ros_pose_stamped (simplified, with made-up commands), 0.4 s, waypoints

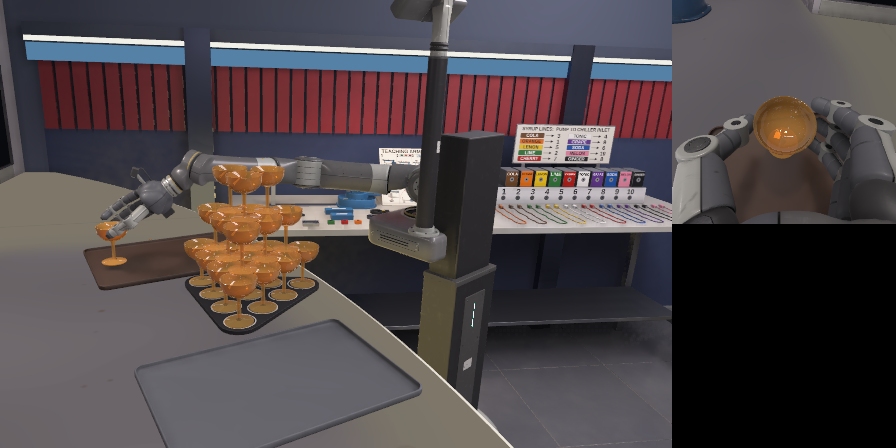R 485 837 121, 35 75 -57, 91 -42 0, 76, tips 0 -49 176, 30 44 178, 0 50 178, -30 44 178. Base. Camera -957 1402 575, 68 -67 -29, -69 -72 3
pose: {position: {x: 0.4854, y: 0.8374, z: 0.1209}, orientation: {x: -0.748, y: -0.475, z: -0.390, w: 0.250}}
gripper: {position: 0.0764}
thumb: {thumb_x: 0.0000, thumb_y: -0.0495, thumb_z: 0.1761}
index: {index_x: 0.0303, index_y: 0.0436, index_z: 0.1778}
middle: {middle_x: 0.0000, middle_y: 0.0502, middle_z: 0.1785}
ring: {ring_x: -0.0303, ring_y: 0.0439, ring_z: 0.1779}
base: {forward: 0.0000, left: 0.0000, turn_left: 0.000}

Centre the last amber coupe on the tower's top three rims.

pose: {position: {x: 0.4312, y: 0.8079, z: 0.2552}, orientation: {x: -0.724, y: -0.512, z: -0.378, w: 0.267}}
gripper: {position: 0.0604}
thumb: {thumb_x: 0.0000, thumb_y: -0.0477, thumb_z: 0.1760}
index: {index_x: 0.0303, index_y: 0.0450, index_z: 0.1778}
middle: {middle_x: 0.0000, middle_y: 0.0450, middle_z: 0.1784}
ring: {ring_x: -0.0303, ring_y: 0.0454, ring_z: 0.1778}
